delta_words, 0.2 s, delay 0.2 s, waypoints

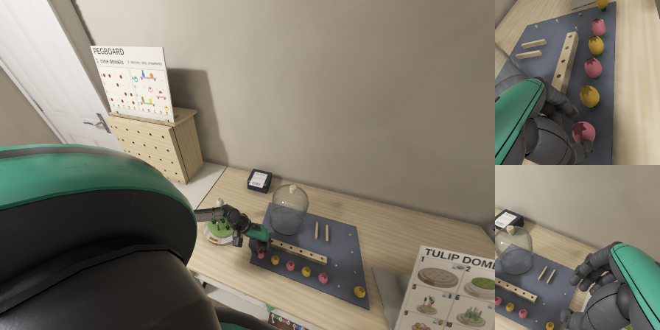R 400 237 117, -40 91 12, 29 1 96, 30, tips 15 24 125, 21 69 126, 4 70 125, -12 70 122, -28 72 109. L 49 667 295, 4 97 -25, -99 0 -14, 10, tips 15 -29 124, 15 -65 125, 6 -44 67, -9 -41 59, -21 -39 54. Base. Head 42 38. Camera 717, 0 62 79, 100 0 0

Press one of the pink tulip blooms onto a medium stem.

R right 0 tipaway 0 close 1t500500500i500500500m500499500l500501500 L left 2 up 26 away 12 tipaway 0 close 10t501488497i502511497m500500497r500499499l500499499 B500500500
